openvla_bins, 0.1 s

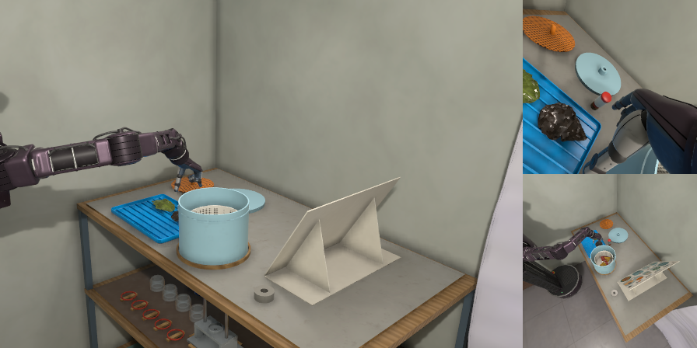R -245 43 1811, -9 95 30, 73 -14 67, 61, tips 13 -11 103, 13 89 104, 6 37 63, -9 33 56, -18 33 50. Base. Camera 835, 4 -94 -34

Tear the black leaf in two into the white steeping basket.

128 129 129 128 130 129 192 128 128 128 128 128 128 128 128 128 128 128 128 128 128 128 128 128 128
